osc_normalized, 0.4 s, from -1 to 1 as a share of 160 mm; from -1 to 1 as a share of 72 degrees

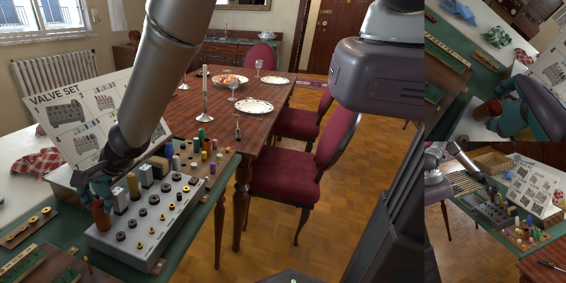R 596 254 135, 1 2 -100, 100 0 1, 31, tips 15 24 124, 23 69 126, 6 70 125, -10 43 56, -22 42 51. Base. Camera 183 541 558, 34 -81 -49, -92 -40 2

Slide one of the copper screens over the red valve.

[0.002, 0.001, -0.042, 0.000, 0.000, 0.000, 0.70, 0.015, 0.116, -0.047, -0.007, -0.056, -0.022, 0.000, -0.056, -0.020, 0.001, -0.002, 0.007, -0.002, 0.000, 0.007, 0.000, 0.000, 0.000]
